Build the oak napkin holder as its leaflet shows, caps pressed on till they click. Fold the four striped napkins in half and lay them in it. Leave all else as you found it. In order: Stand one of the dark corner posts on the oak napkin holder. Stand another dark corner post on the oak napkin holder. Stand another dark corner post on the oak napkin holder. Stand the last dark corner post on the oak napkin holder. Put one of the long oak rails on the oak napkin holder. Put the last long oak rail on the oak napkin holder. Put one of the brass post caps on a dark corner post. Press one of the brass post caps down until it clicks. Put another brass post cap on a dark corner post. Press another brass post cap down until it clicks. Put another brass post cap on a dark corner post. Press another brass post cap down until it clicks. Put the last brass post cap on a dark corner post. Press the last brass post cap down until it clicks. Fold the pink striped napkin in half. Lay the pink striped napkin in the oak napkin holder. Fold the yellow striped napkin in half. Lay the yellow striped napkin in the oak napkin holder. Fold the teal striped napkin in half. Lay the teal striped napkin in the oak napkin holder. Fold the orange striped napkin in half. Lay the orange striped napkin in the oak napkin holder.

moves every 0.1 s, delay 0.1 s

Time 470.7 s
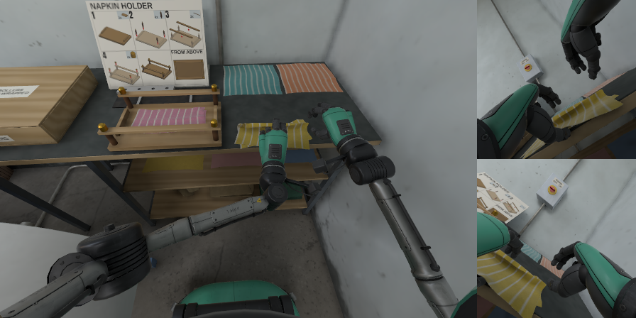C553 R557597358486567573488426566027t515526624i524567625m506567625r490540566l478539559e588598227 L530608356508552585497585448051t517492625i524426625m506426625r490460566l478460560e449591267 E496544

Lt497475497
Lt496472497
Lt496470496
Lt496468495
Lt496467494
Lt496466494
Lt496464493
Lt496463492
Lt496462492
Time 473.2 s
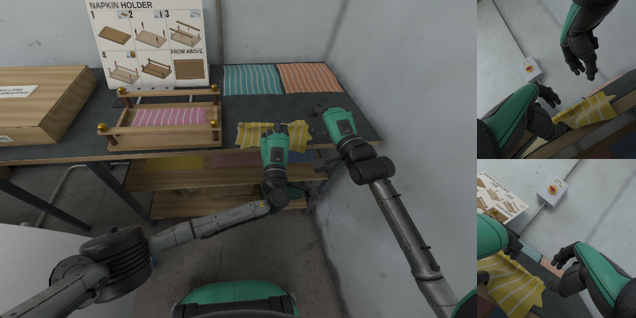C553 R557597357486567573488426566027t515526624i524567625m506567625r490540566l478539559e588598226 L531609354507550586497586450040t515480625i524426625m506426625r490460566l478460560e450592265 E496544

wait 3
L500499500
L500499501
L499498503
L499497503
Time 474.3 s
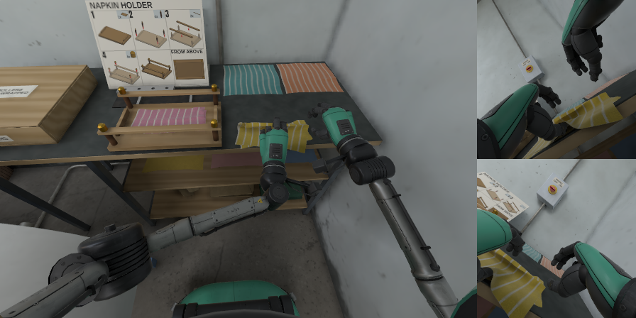C553 R557597357486567573488426566027t515526624i524567625m506567625r490540566l478539559e588598226 L530607356507550586497586450040t515480625i524426625m506426625r490460566l478460560e449591266 E496544

L496499504
L496500504
L495500504
L494500503
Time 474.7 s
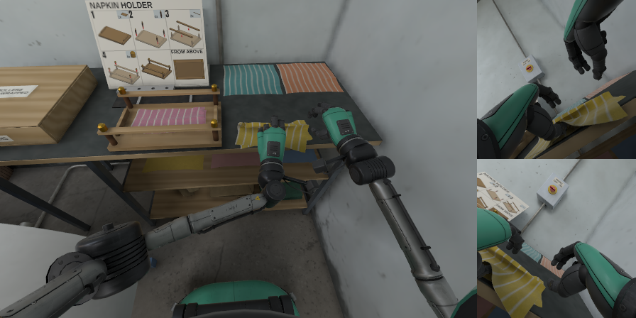C553 R557597357486567573488426566027t515526624i524567625m506567625r490540566l478539559e588598226 L528607358507550586497586450040t515480625i524426625m506426625r490460566l478460560e448591266 E496544

L493499502
L492500501e492498503
L492500501
L493499501
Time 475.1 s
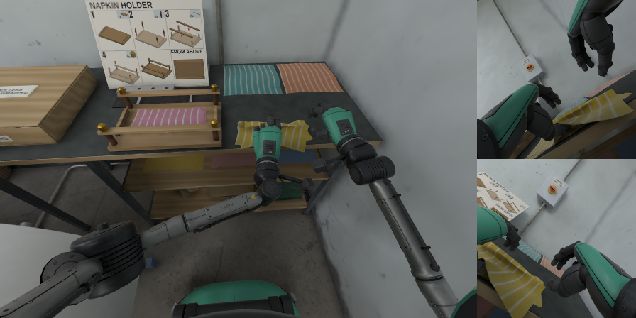C553 R557597357486567573488426566027t515526624i524567625m506567625r490540566l478539559e588598226 L526607359507550586497586450040t515480625i524426625m506426625r490460566l478460560e446591267 E496544

L494500501
L496500501
hold
hold
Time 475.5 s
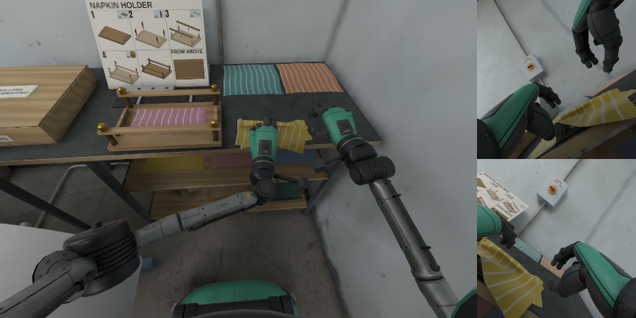C553 R557597357486567573488426566027t515526624i524567625m506567625r490540566l478539559e588598226 L523607359507550586497586450040t515480625i524426625m506426625r490460566l478460560e443590267 E496544

hold
R501501497501499500500t500499500i500501500m500502500
R502503494501498500500t500493500i500507500m500507500
R504505490502498500500t500489500i500512500m500512500
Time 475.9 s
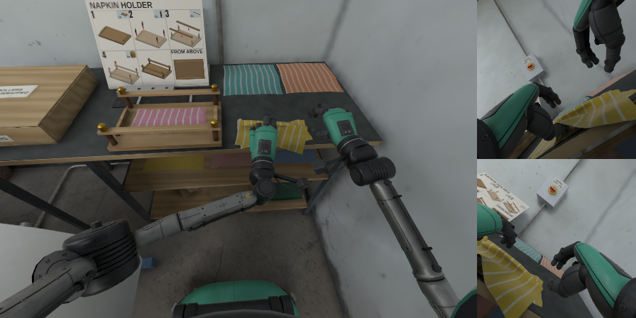C553 R557597357486567573487425565028t515525624i524568625m506568625r490540566l478539559e588597226 L523607359507550586497586450040t515480625i524426625m506426625r490460566l478460560e443590267 E496544

R504506487502497501500t500490500
R505508483503496501500
R506509480504495501500
R507510479504495501500
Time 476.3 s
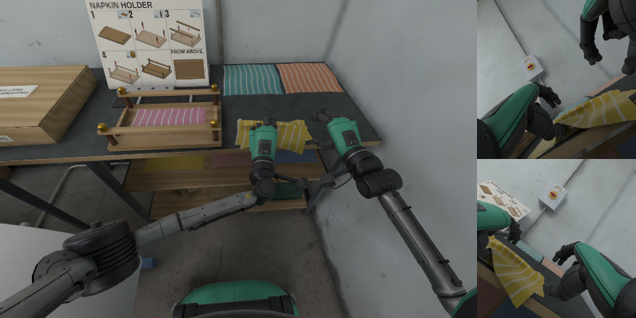C553 R559600351482564575485423562049t515515625i524579626m506579625r490540566l478539559e593594220 L523607359507550586497586450040t515480625i524426625m506426625r490460566l478460560e443590267 E496544

R507511480504495501500
R504514483504495501500
R501517487504495501500
R497519492503496501500
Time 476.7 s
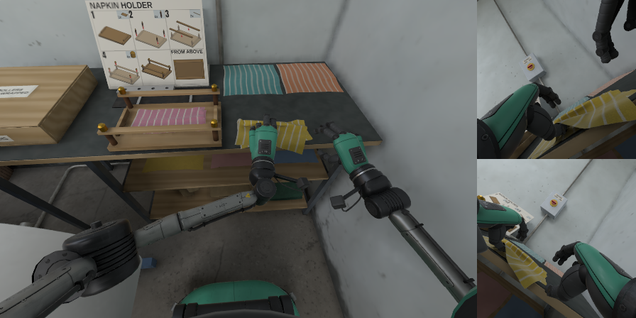C553 R561605343476559577482419556050t515515625i524580626m506580625r490540566l478539559e600587213 L523607359507550586497586450040t515480625i524426625m506426625r490460566l478460560e443590267 E496544

R494520496502496501500
R492520499502496501500
R492520499502497501500
R493519500502497501500
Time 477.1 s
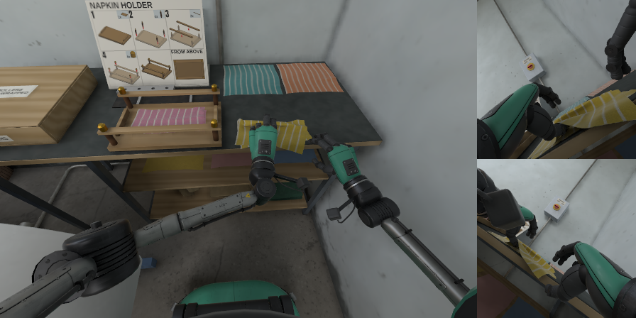C553 R559613342471556578480417552050t515514625i524580626m506580625r490540566l478539559e602586214 L523607359507550586497586450040t515480625i524426625m506426625r490460566l478460560e443590267 E496544

R493517502502497501500
R493511506
R494506508501499500500
R495502509
